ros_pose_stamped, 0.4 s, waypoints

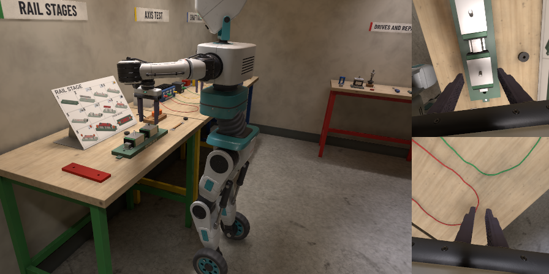R 404 -414 122, 0 0 -100, -77 -64 0, 22. L 351 230 100, 0 0 -100, 100 9 0, 76. Base. Camera -499 1332 588, 40 -83 -38, -89 -45 5
right_pose: {position: {x: 0.4044, y: -0.4145, z: 0.1219}, orientation: {x: 0.904, y: -0.427, z: -0.001, w: 0.000}}
right_gripper: {position: 0.0225}
left_pose: {position: {x: 0.3509, y: 0.2297, z: 0.0996}, orientation: {x: -0.673, y: -0.740, z: -0.001, w: 0.000}}
left_gripper: {position: 0.0758}
base: {forward: 0.0000, left: 0.0000, turn_left: 0.000}

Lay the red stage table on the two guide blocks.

right_pose: {position: {x: 0.4043, y: -0.4144, z: 0.1224}, orientation: {x: 0.904, y: -0.427, z: 0.000, w: -0.002}}
left_pose: {position: {x: 0.3499, y: 0.2622, z: 0.1355}, orientation: {x: -0.636, y: -0.772, z: -0.002, w: 0.000}}
left_gripper: {position: 0.0788}
base: {forward: 0.0000, left: 0.0000, turn_left: -0.001}
